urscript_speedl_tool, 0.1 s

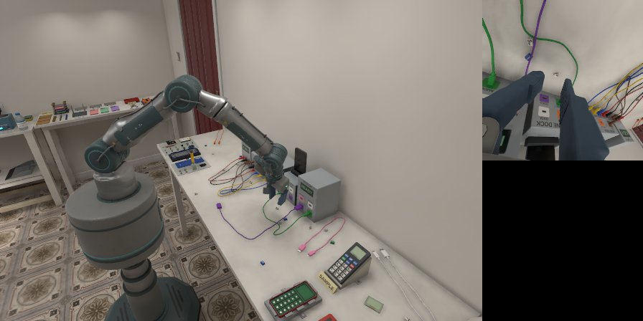R 102 685 957, 2 93 36, -70 -24 67, 33. Base. Camera 776, -2 47 88, 100 5 0

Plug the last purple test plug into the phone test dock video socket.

speedl(in_tool([0.105, 0.214, 0.035, -0.21, 0.46, -1.04]), a=5)
rq_move(158)
set_base([0.000, 0.000, 0.00])
